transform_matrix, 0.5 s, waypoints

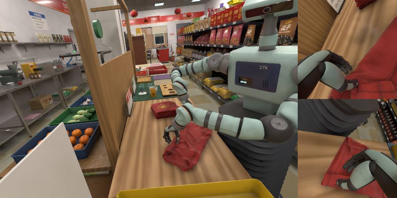R 309 -233 879, 7 -26 -96, -23 93 -27, 27, tips 13 20 104, 18 59 105, 3 59 105. L 507 -116 851, -5 10 -99, -46 88 11, 25, tips 13 -20 105, 18 -58 105, 4 -58 105. Base. Camera 840 373 1333, -39 -84 -37, -89 45 -10
right matrix: -0.970 -0.231 0.072 0.309 -0.242 0.934 -0.264 -0.233 -0.006 -0.273 -0.962 0.879; gripper: 0.027; thumb: 0.013 0.020 0.104; index: 0.018 0.059 0.105; middle: 0.003 0.059 0.105
left matrix: -0.887 -0.460 -0.047 0.507 -0.463 0.881 0.095 -0.116 -0.002 0.106 -0.994 0.851; gripper: 0.025; thumb: 0.013 -0.020 0.105; index: 0.018 -0.058 0.105; middle: 0.004 -0.058 0.105
base: 0.000 0.000 0.000

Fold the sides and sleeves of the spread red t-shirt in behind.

right matrix: -0.970 -0.231 0.072 0.311 -0.242 0.934 -0.264 -0.238 -0.006 -0.273 -0.962 0.878; gripper: 0.015; thumb: 0.014 0.029 0.102; index: 0.018 0.052 0.103; middle: 0.003 0.055 0.104
left matrix: -0.887 -0.460 -0.049 0.509 -0.462 0.882 0.095 -0.121 -0.001 0.107 -0.994 0.862; gripper: 0.020; thumb: 0.013 -0.022 0.105; index: 0.018 -0.057 0.106; middle: 0.004 -0.056 0.105
base: 0.000 0.000 0.001
